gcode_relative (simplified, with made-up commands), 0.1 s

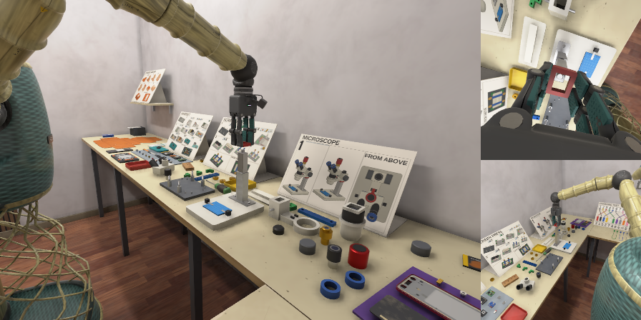R 816 -336 244, 0 0 -100, -95 -30 0, 37. Base. Camera 461 -1110 393, 40 88 -25, 91 -41 2

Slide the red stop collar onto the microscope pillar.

G91 G1 X1.0 Y0.2 Z-2.2 A0.0 B0.0 C0.0 S24.2
